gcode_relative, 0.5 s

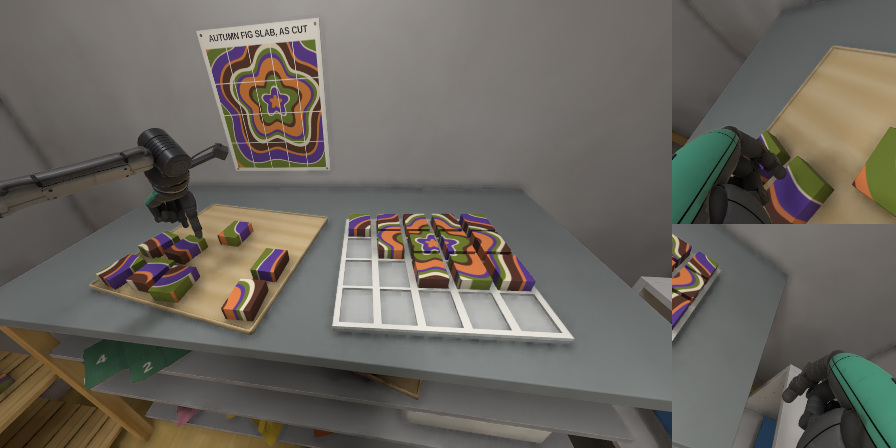R 450 -380 226, 0 1 -100, 100 0 0, 40, tips 15 9 124, 15 84 125, 6 44 74, -9 40 66, -21 39 60. L 539 522 92, 0 -1 -100, -37 -93 0, 39, tips 15 -10 124, 15 -83 125, 6 -44 74, -10 -40 66, -21 -39 59. Base. Head 18 21. Camera 180 29 389, 80 29 -53, 30 -95 -6

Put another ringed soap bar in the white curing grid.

T1 G91 G1 X0.0 Y0.0 Z0.0 A0.0 B0.0 C0.0 S39.6
T2 G91 G1 X-4.5 Y35.6 Z-23.7 A-0.1 B-0.3 C13.6 S38.8
